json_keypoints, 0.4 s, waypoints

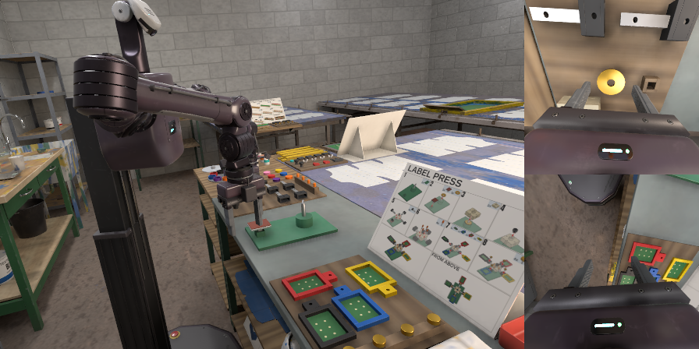R 353 -289 211, 0 0 -100, 82 57 0, 70. L 339 410 58, 1 0 -100, 30 -95 0, 76. Base. Camera 429 -1051 575, -3 96 -29, 100 0 -9
{"right": {"points": [353.3, -288.5, 331.0, 316.4, -314.7, 211.1, 390.0, -262.9, 210.9]}, "left": {"points": [338.4, 409.8, 177.7, 353.6, 363.9, 57.8, 324.8, 455.9, 57.7]}, "base": [0.0, 0.0, 0.000]}

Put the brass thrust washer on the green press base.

{"right": {"points": [353.3, -289.3, 330.8, 316.4, -315.3, 210.8, 390.1, -263.6, 210.7]}, "left": {"points": [337.9, 410.0, 147.8, 352.9, 364.5, 27.7, 323.3, 456.2, 27.9]}, "base": [0.0, 0.1, 0.000]}
